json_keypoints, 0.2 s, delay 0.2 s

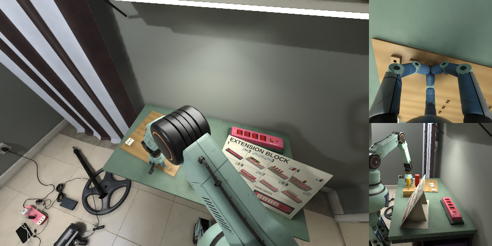R 276 459 20, 0 1 -100, 42 91 1, 3, tips 0 -10 132, 8 5 133, -8 4 132. Base. Camera 39 231 803, 58 17 -79, 29 -96 0
{"arm": {"points": [275.0, 457.8, 139.7, 270.6, 448.4, 19.6, 280.5, 469.6, 19.9], "thumb": [0.0, -10.1, 132.1], "index": [8.3, 5.1, 132.7], "middle": [-8.2, 4.5, 131.7]}, "base": [0.0, 0.0, 0.000]}

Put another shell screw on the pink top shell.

{"arm": {"points": [275.1, 457.7, 142.9, 271.3, 449.8, 22.8, 279.8, 467.9, 23.1], "thumb": [0.0, -4.4, 129.3], "index": [-0.1, -0.4, 126.4], "middle": [-0.6, 0.5, 126.4]}, "base": [0.1, 0.0, 0.000]}
